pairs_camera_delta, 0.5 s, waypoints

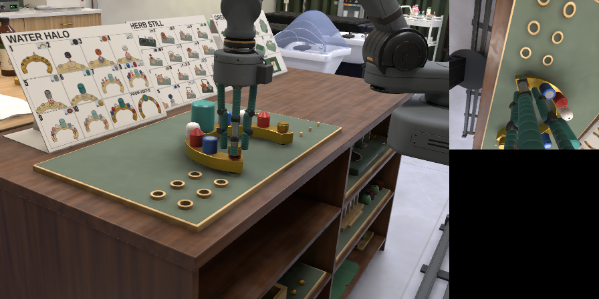R 21 -10 1027, -4 94 34, -88 13 -45, 36. Base. Camera 426, 4 -94 -35

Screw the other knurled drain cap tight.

position x=+0 y=+0 z=+0 rotation rx=+1.1 ry=-25.5 rz=-9.3
